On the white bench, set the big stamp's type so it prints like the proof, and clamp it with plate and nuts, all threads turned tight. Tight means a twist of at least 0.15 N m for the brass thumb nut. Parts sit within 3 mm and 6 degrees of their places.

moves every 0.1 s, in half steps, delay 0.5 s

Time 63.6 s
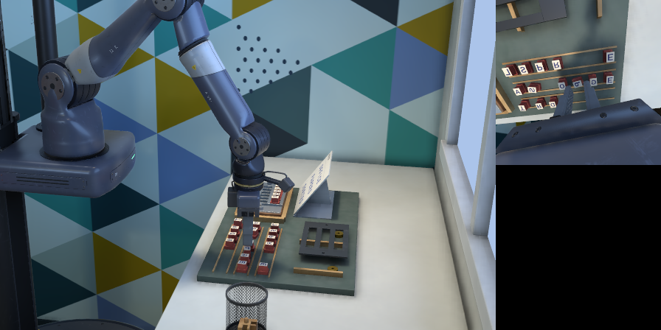C521 R504685609500600500501500400024e465554628

hold
hold
hold
hold
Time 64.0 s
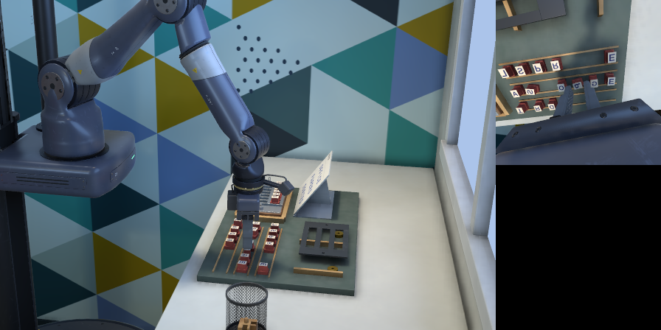C521 R504687609500600500501500400024e466555627

hold
hold
R499498501
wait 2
R497500500
hold
R499508501
R500516503
R500520503
R499518501
R497512500
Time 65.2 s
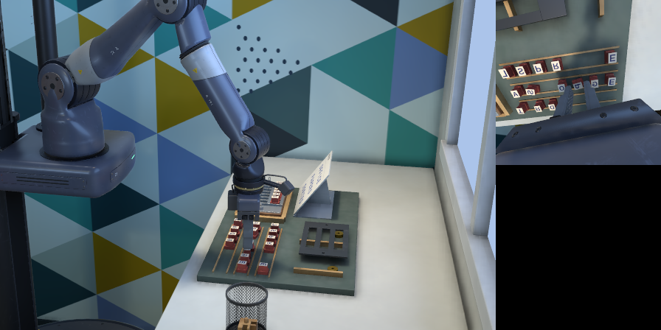C521 R504687609500600500501500400024e466555627

R499506499
hold
hold
R499500501500500500488
